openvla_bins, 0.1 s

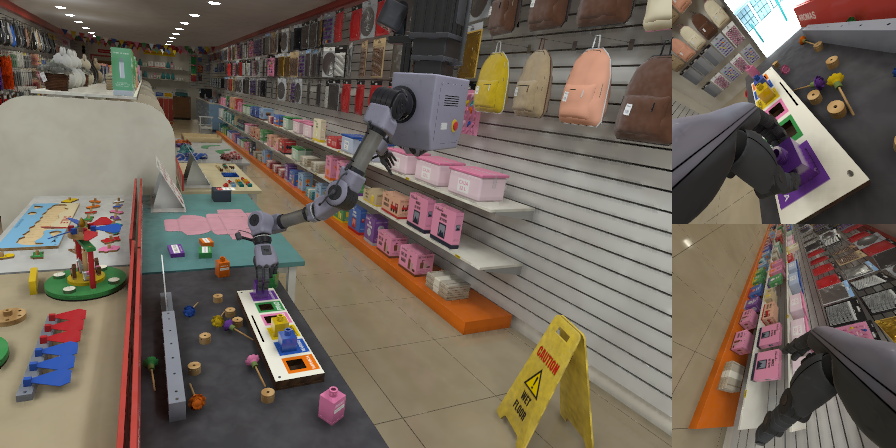R 315 -316 2609, 49 78 38, 0 -44 90, 96, tips 15 -12 123, 26 105 124, 5 106 125, -16 106 122, -40 102 103. L -265 210 1569, -8 96 28, -36 -29 89, 39, tips 15 -19 124, 23 -73 125, 5 -72 125, -12 -43 56, -28 -40 51. Base. Camera 745, 8 -96 -28

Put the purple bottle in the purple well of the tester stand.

128 128 128 128 128 128 255 128 128 128 128 128 128 128 128 128 128 128 128 128 128 128 128 130 129 128 128 128 63 128 128 128 128 128 128 128 128 128 128 128 128 128 128 128 128 128 128
